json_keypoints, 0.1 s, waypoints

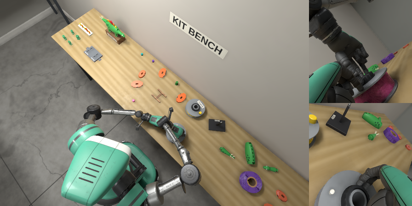R 494 -122 66, 0 1 -100, 38 -93 -1, 53, tips 14 13 124, 24 80 125, 6 81 125, -10 43 56, -22 41 51. L 463 -49 42, 27 -71 -65, -23 61 -76, 11, tips 15 -28 124, 15 -65 125, 6 -44 74, -10 -40 66, -22 -39 59. Base. Camera 235 -178 1228, 25 26 -93, 70 -72 -1
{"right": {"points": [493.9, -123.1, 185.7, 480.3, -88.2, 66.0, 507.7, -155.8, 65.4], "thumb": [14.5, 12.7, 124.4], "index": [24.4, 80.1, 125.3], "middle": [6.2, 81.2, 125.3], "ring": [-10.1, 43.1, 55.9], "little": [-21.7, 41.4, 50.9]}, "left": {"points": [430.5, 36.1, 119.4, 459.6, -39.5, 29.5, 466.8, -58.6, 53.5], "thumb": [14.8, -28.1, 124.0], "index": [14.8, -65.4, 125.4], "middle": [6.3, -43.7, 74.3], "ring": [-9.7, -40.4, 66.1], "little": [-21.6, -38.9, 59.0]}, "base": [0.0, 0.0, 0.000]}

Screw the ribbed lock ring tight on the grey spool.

{"right": {"points": [495.8, -123.9, 183.7, 503.5, -95.4, 63.8, 487.3, -151.5, 63.7], "thumb": [15.5, 44.7, 117.4], "index": [22.4, 67.1, 124.3], "middle": [5.8, 65.2, 121.4], "ring": [-10.2, 43.3, 55.8], "little": [-21.2, 40.9, 51.3]}, "left": {"points": [432.7, 34.8, 109.7, 461.5, -41.3, 21.0, 466.6, -54.1, 35.8], "thumb": [14.9, -28.1, 124.0], "index": [18.8, -40.4, 115.4], "middle": [6.3, -43.7, 74.2], "ring": [-9.7, -40.4, 66.3], "little": [-21.3, -38.9, 59.1]}, "base": [0.3, 0.4, 0.000]}
